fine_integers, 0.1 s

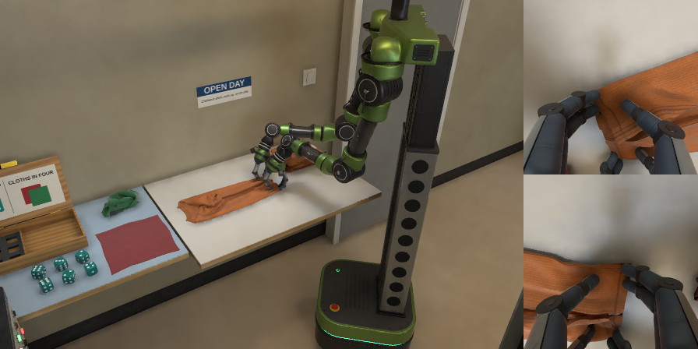R 563 -121 821, 1 0 -100, -55 -83 -1, 30, tips 0 -24 145, 12 23 147, -12 23 147. L 482 -37 822, 0 0 -100, 92 39 0, 29, tips 0 23 145, 12 -23 146, -12 -23 147. Base. Camera 177 1736 1981, 18 -84 -52, -98 -20 -1
56273,-12094,82076,-30031,9027,-121,3013,0,-2428,14523,1151,2290,14668,-1152,2301,14659,48207,-3706,82250,17335,26182,71,2912,0,2326,14503,1151,-2320,14646,-1151,-2273,14675,0,0,0

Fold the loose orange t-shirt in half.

56259,-12097,81680,-30030,9032,-119,3036,0,-2386,14534,1152,2272,14682,-1152,2353,14681,48176,-3710,82024,17332,26183,75,2920,0,2354,14510,1152,-2288,14662,-1152,-2271,14683,2,-9,3
